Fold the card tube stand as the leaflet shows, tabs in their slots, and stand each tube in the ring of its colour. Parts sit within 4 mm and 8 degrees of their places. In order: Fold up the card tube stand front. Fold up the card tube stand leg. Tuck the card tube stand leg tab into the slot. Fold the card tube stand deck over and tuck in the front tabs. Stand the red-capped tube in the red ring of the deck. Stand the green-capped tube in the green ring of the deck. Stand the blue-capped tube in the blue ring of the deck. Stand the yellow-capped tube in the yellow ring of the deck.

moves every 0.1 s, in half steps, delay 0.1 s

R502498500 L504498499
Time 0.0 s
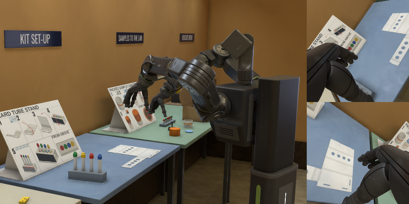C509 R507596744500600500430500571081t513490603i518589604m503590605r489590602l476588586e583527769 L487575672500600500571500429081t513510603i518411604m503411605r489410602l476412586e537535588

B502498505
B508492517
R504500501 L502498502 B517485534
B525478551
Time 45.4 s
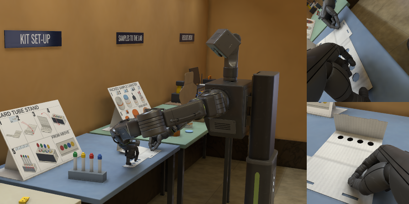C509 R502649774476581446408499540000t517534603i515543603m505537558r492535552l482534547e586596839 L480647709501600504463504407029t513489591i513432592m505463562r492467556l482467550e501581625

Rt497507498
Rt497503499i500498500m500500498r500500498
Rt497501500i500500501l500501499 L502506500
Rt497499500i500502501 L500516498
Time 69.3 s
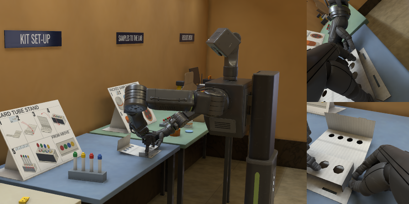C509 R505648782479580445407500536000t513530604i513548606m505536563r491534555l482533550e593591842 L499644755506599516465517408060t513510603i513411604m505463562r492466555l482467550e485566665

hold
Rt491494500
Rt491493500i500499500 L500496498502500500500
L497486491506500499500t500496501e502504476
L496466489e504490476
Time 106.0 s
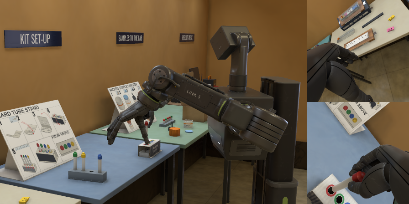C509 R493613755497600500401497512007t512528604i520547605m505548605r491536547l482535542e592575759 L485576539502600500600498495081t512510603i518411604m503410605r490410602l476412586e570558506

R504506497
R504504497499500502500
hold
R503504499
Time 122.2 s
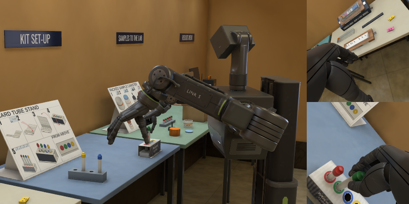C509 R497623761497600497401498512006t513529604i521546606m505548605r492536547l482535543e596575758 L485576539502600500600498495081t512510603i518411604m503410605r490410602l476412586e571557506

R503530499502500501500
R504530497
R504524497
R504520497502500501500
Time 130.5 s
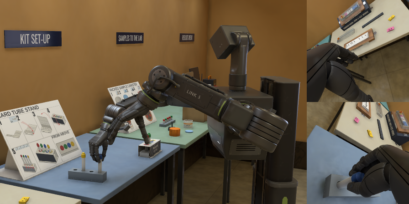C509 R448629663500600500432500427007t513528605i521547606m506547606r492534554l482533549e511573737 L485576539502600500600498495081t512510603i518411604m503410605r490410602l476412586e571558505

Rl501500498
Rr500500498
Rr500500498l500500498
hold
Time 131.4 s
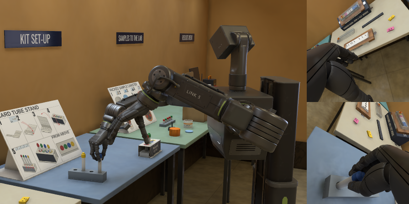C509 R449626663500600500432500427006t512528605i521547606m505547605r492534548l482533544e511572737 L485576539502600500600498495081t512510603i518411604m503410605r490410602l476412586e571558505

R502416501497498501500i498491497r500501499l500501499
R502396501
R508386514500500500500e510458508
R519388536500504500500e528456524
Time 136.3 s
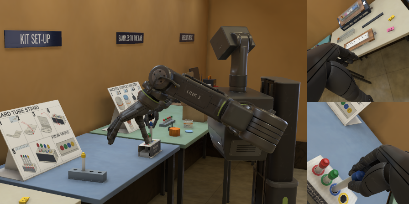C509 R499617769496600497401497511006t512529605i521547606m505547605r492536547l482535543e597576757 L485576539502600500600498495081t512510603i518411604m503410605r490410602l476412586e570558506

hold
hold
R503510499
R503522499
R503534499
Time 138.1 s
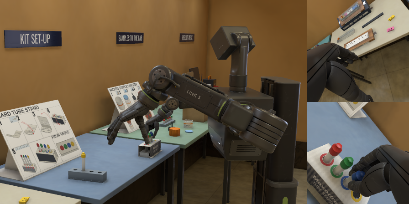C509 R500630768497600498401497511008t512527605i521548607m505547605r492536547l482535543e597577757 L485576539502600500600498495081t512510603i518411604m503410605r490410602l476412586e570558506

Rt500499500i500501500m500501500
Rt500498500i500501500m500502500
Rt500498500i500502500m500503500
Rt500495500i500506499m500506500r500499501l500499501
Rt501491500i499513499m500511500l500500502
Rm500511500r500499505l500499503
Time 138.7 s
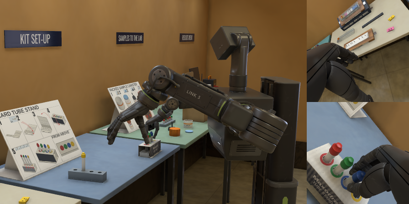C509 R500630768497600498401497511017t512523605i521553606m505553605r492535548l482535543e597577757 L485576539502600500600498495081t512510603i518411604m503410605r490410602l476412586e570558506

Ri499507500r500499504l501497503
Rl501498504
Rr500500502
R501496498r500500502l500500502
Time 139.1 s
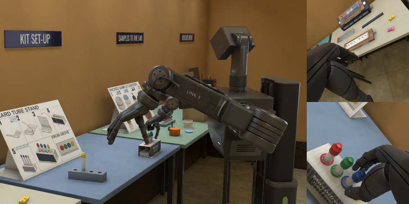C509 R500630768497600498401497511033t513517605i520562606m505562605r492534552l482532548e597577757 L485576539502600500600498495081t512510603i518411604m503410605r490410602l476412586e570558506

R501484498i500499500e504508497
R501466498r500500502l500500501
R503442499l500500501
R498426495500498500500
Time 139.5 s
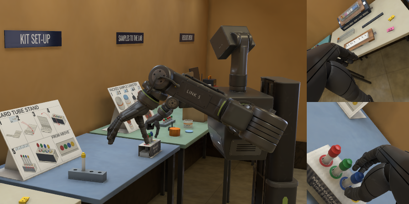C509 R500627768497600498401497511033t513516605i520561606m505562605r492534554l482533549e598577757 L485576539502600500600498495081t512510603i518411604m503410605r490410602l476412586e570558505

R481428469500492500500
R458442436500482500500
R439466407502474501500
R428484394503470499500e426496523
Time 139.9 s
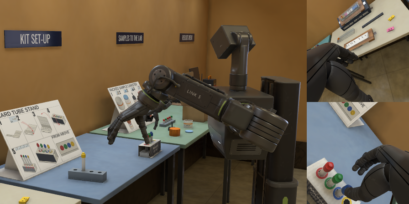C509 R496616762497600498400497505033t513516605i520561606m505562605r492534555l482532550e593575759 L486576539501600500600499495081t512510603i518411604m503410605r490410602l476412586e570558505

R425494388503468499500
R424496385500468500500
R426496386500466500500
R426496386500466500500
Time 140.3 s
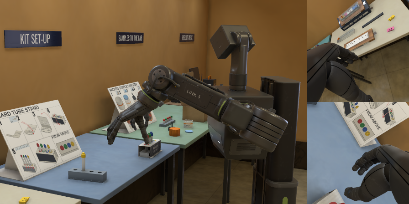C509 R483614744498600499401498487033t513516605i520561606m505562605r492534555l482532550e578573762 L485576539502600500600498495081t512510603i518411604m503410605r490410602l476412586e571558505

R426496386500466500500
R426498386500468500500
R426498386500468500500
R424498385500468500500
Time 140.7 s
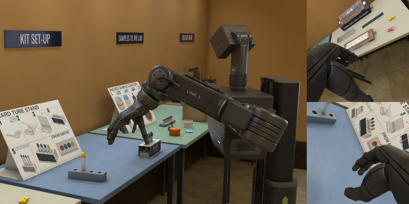C509 R470614725499600499405499468033t513516605i520561606m505562605r492534555l482532550e558571762 L485576539502600500600498495081t512510603i518411604m503410605r490410602l476412586e571558505

R424496385502468501500
R426496386502468501500
R426496386502468501500
R426498386500468500500
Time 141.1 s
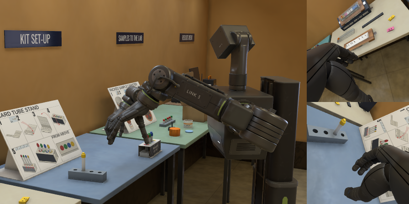C509 R457614705500600500413499451033t513516605i520561606m505562605r492534555l482532550e538569756 L485576539502600500600498495081t512510603i518411604m503410605r490410602l476412586e571558505

R426498386500468500500e385488434 Le500502500
R427498389500468500500
R433500399501472503500
R439504407501478503500
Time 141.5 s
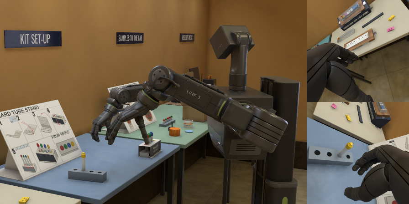C509 R444614686501600500424500435033t513516605i520561606m505562605r492534555l482532550e519567745 L485576539502600500600498495081t512510603i518411604m503410605r490410602l476412586e571558505

R447512418499484502500
R452516426499488502500
R459516438499492502500
R467514452499494502500
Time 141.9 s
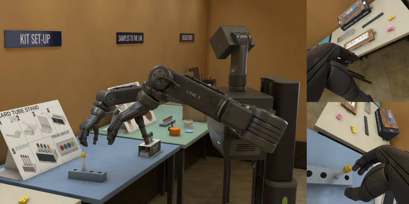C509 R435616672500600500431500428033t513516605i520561606m505562605r492534555l482532550e508569733 L485576539501600500600498495081t512510603i518411604m503410605r490410602l476412586e571558505

R481508471
R492504489
hold
hold
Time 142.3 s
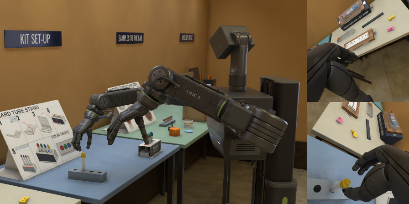C509 R431618667500600500432500427033t513516605i520561606m505562605r492534555l482532550e505570730 L485576539502600500600498495081t512510603i518411604m503410605r490410602l476412586e571558505

hold
hold
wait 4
R504510502
R504524502502498501500
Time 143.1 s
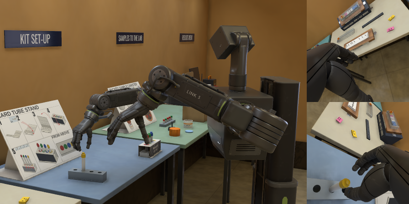C509 R431618667500600500432500427033t513516605i520561606m505562605r492534555l482532550e505570730 L485576539502600500600498495081t512510603i518411604m503410605r490410602l476412586e571558505

R504540502e496510495
R502548501
R502548501500500500500
R502542501
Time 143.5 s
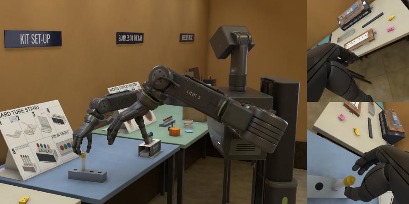C509 R431624667500600500433500426033t513516605i520561606m505562605r492534555l482532550e505572729 L485576539502600500600498495081t512510603i518411604m503410605r490410602l476412586e571558505

R502526501
hold
hold
Rt500504500i500496500m500497500
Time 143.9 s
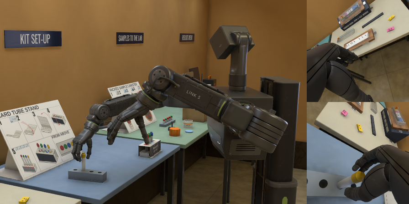C509 R431629667500600500433500426033t513516605i520561606m505562605r492534555l482532550e505573729 L485576539502600500600498495081t512510603i518411604m503410605r490410602l476412586e571558505

Rt500506500i500494500m500495500
Rt500506500i500493500m500495500
Rt500506500i500493500m500495500
Rt500505500i500493500m500495500
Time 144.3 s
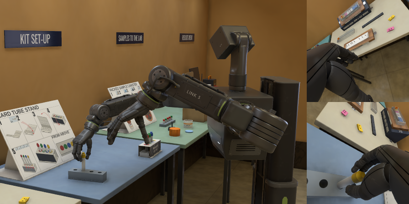C509 R431629667500600500432500426021t513522605i520555606m505557605r492534555l482532550e505573729 L485576539502600500600498495081t512510603i518411604m503410605r490410602l476412586e571558505

Rt500505500i500493500m500495500
Rt500506500i500493500m500495500
Rt500502500m500495500
Rt500500499i500498499m500495500
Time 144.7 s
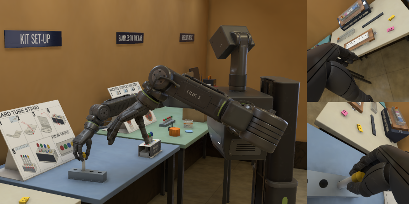C509 R431629667500600500432500426010t512527605i520548607m505551605r492534555l482532550e505573729 L485576539502600500600498495081t512510603i518411604m503410605r490410602l476412586e571558505

Rm500495500
Rm500495500
Rt500504499i499497499m500499499
Rt501510498i499494498m500498498
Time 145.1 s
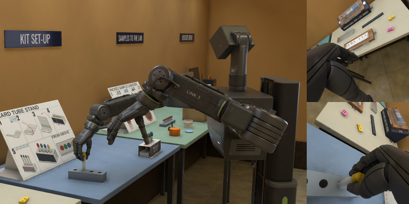C509 R431629667500600500432500426009t512525605i520547606m505546606r492534555l482532550e505573729 L485576539502600500600498495081t512510603i518411604m503410605r490410602l476412586e571558505

Rt501514496i498493497m500497497r500500498l501500498
Ri498493498m500496498
Rr500500498
Rm500495498r500500498l501500498
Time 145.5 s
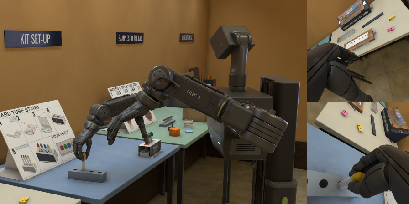C509 R431629667500600500432500426007t512527604i520547606m505547605r492534553l483532548e505573729 L485576539502600500600498495081t512510603i518411604m503410605r490410602l476412586e571558505

Ri498492497r500500498
Rr500500498l500500498
Rt502512497r500500498l500500498
Rt502513496m499494497r500500498
R504492502i499492497r500500498l500501498
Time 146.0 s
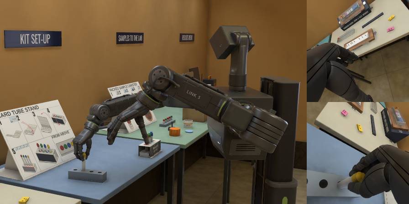C509 R431629667500600500432500426007t512527604i520547606m505546605r492534550l483533545e505573729 L485576539502600500600498495081t512510603i518411604m503410605r490410602l476412586e571558505

R504476502t502514496r499500498
R502454501498502499500r499501498
R502436501i498492497l500501499
R502416501
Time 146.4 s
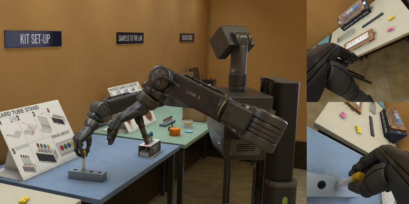C509 R431623667500600500432500427006t511528604i521546606m505546605r491535548l482534544e505571730 L485576539502600500600498495081t512510603i518411604m503410605r490410602l476412586e571558505

R502396501t503514495i497491496r500501499e499454497
R511386513501502498500t503515495l500501499
R526388535501504498500r500501499
R545408564500512500500m500494497
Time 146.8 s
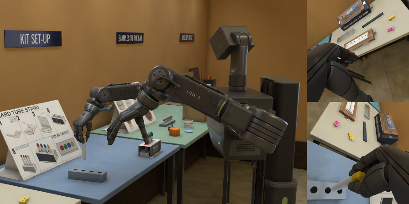C509 R432605669500600500431500427006t512528604i521547606m505546605r491536547l482535542e507564732 L485576539502600500600498495081t512510603i518411604m503410605r490410602l476412586e571558506

R560438590500520500500
R569466607500526500500
R574486614500528500500
R576496615501528498500
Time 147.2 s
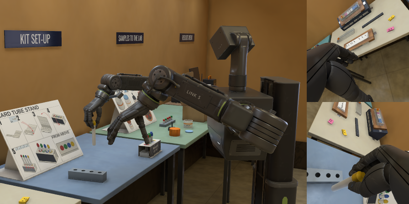C509 R443597685500600500422500437006t512528604i521547606m505546605r491536547l482535542e520562745 L485576539502600500600498495081t512510603i518411604m503410605r490410602l476412586e571558506

R578500616501528498500
R578500616501528498500
R578500616499528497500
R578500616498528499500
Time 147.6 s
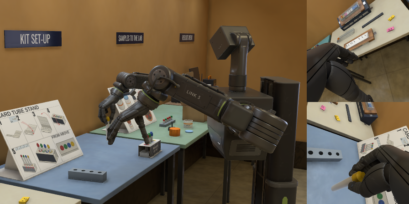C509 R455597704500600500413500450006t512528604i521547606m505546605r491536547l482535542e537565756 L485576539502600500600498495081t512510603i518411604m503410605r490410602l476412586e571558506

R578502616501526498500
R578502616501526498500
R578500616501528498500t504515495i497490496
R578500616500528500500
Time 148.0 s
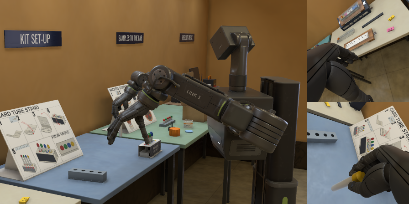C509 R468597723500600499407500464006t512528604i520547606m505546605r491536547l482535542e556570762 L485576539502600500600498495081t512510603i518411604m503410605r490410602l476412586e571558506

R578500616500528500500e602530506
R577500613501526498500e593532501
R577500613501526498500e589530496
R577502613501528498500e589516492
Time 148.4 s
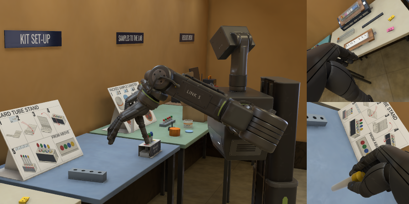C509 R480597743500600499402500479006t512528604i520547606m505546605r491536547l482535542e573575762 L485576539502600500600498495081t512510603i518411604m503410605r490410602l476412586e571558506

R576502615501528498500e588498489
R576500615501528498500e587480487
R576500615503528499500e575478484
R572508606502526501500
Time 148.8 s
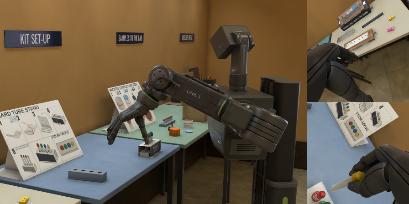C509 R493598762500600499400500496006t512528604i520547606m505546605r491536547l482535542e587573760 L485576539502600500600498495081t512510603i518411604m503410605r490410602l476412586e571558506

R563522592502524501500
R549544568499520502500
R531564542501516503500
R516572520501512503500
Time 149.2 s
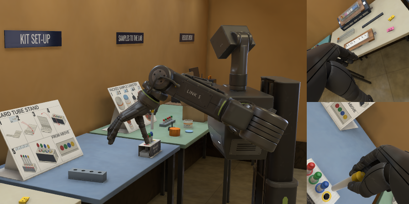C509 R501604775499600499400499508006t513528604i520547606m505546605r491536547l482535542e596574758 L485576539502600500600498495081t512510603i518411604m503410605r490410602l476412586e571558505

R508568507501508503500t502515495m500495498
R504548502
R503526499499502502500
hold
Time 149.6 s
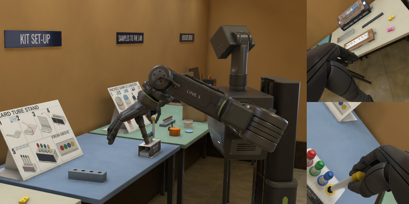C509 R502613776498600499401498512006t512528604i520547606m505546605r491536547l482535542e598575757 L485576539502600500600498495081t512510603i518411604m503410605r490410602l476412586e571558505

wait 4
R501498498
R499498497
hold
hold
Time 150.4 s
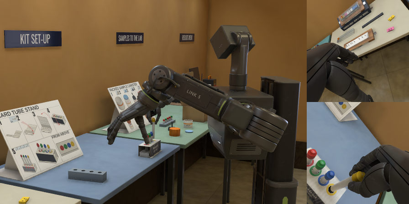C509 R502613776497600499401498512006t512528604i520547606m505546605r491536547l482535542e598575757 L485576539502600500600498495081t512510603i518411604m503410605r490410602l476412586e571558505

hold
R504504497504500500500
R505508496509500500500
R505508496
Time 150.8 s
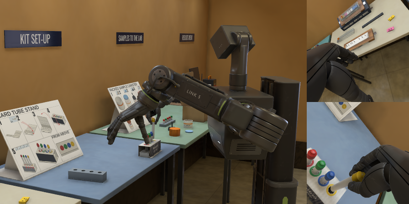C509 R502614776497600501401497512006t512528604i520547606m505546605r491536547l482535542e598574756 L485576539502600500600498495081t512510603i518411604m503410605r490410602l476412586e571558505

hold
R501506498
R503510499
R503512499
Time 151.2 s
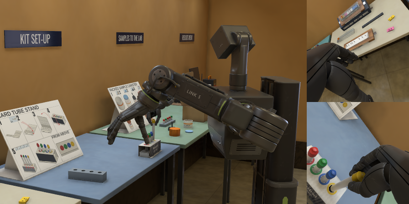C509 R502615775497600503401497512006t512528604i520547606m505546605r491536547l482535542e599574756 L485576539502600500600498495081t512510603i518411604m503410605r490410602l476412586e571558505

R503512499
hold
hold
hold
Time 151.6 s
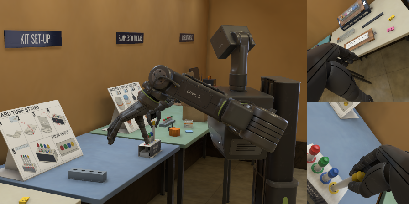C509 R502617775497600503401497512006t512528604i520547606m505546605r491536547l482535542e599574756 L485576539502600500600498495081t512510603i518411604m503410605r490410602l476412586e571558505

hold
R503510499e498512499
R502522501e500508500
R502534501e500508500
R500538500e500508500
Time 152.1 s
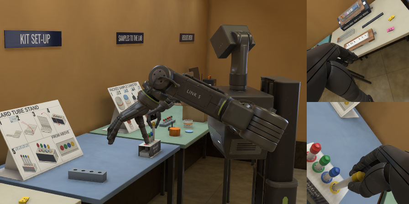C509 R502620776497600503401497512006t512528604i520547606m505546605r491536547l482535542e599575756 L485576539502600500600498495081t512510603i518411604m503410605r490410602l476412586e570558506

R501534498e500504500
R501530498e500502500
R504530497502500501500e503500499
R504528497e503502499
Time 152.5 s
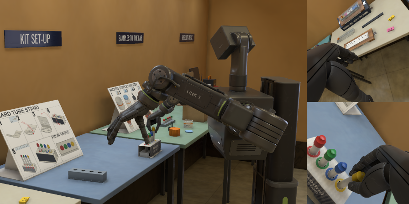C509 R502626775497600503401497512006t512528604i520547606m505546605r491536547l482535542e599576756 L485576539502600500600498495081t512510603i518411604m503410605r490410602l476412586e570558506

R504526497e501506498
R503520499502500501500e501508498
Re500500500
hold
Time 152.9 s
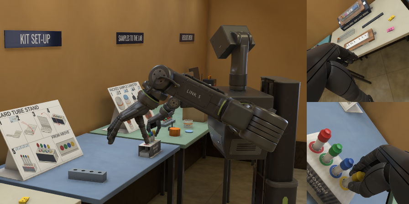C509 R502630775497600504401496512006t512528604i520547606m505546605r491536547l482535542e599577756 L485576539501600500600498495081t512510603i518411604m503410605r490410602l476412586e571558505

hold
hold
hold
hold
hold
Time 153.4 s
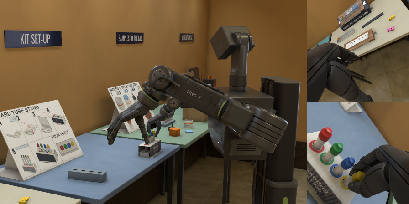C509 R502630775497600504401496512008t512527604i520548606m505547605r491536547l482535542e599577756 L485576539502600500600498495081t512510603i518411604m503410605r490410602l476412586e570558506

hold
Rt503514495
Rt501507498i499495498m500498499
Rt500499500i500501500m500501500
hold
Rt500498500i500501500m500502500
Rt500498500i500502500m500502500
Rt500497500i499503500m500504500
Rt500492500i499511499m500511500r500500501l500500502
Rt501491500i500512499m500512500r500498505l500499503
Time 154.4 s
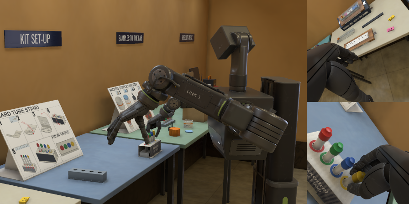C509 R502630775497600504401496512015t512524605i520551606m505550605r491536547l482535542e599577756 L485576539502600500600498495081t512510603i518411604m503410605r490410602l476412586e570558506

Rt501495500i500509500r500499504l501498505
Rr500499506l500499503
Rl501498503
Rm500501500r500499504l501499502
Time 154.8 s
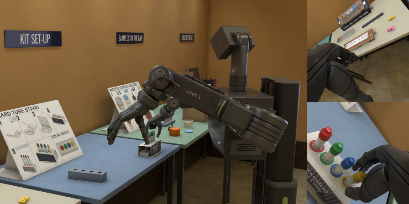C509 R502630775497600504401496512032t513517605i520562606m505561605r492534553l482533547e599577756 L485576539502600500600498495081t512510603i518411604m503410605r490410602l476412586e570558506

R501490498i500499500r500500502l501499502
R501474498r500500501l500500501
R503452499
R503432499l500501501
